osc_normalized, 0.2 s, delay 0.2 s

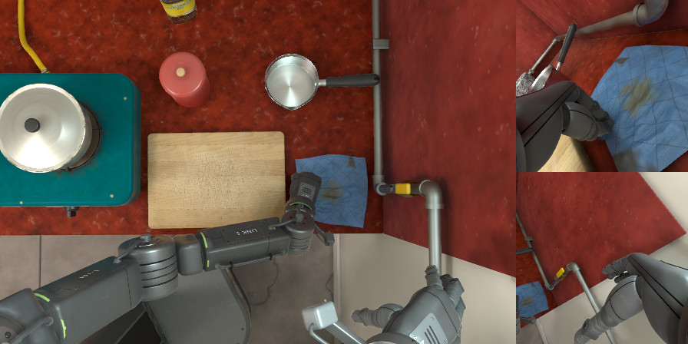R 513 53 1197, 0 0 -100, 100 0 0, 81, tips 13 -10 103, 18 89 104, 3 90 105, -11 90 102, -24 88 86. L 542 179 649, 1 1 -100, -74 -67 -2, 0, tips 12 -35 105, 18 -38 104, 3 -44 106, -11 -38 103, -23 -40 91. Camera 424 236 1700, 3 3 -100, 88 -47 1

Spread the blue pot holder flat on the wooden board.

[0.000, 0.000, 0.000, 0.000, 0.000, 0.000, -1.00, 0.000, 0.000, 0.000, 0.000, 0.000, 0.000, 0.000, 0.000, 0.000, 0.000, 0.000, 0.000, 0.000, 0.000, 0.000, 0.000, 0.000, 0.000, 0.000, 0.000, 0.000, 1.00, 0.000, 0.000, 0.000, 0.000, 0.000, 0.000, 0.000, 0.000, 0.000, 0.000, 0.000, 0.000, 0.000, 0.000, 0.000]
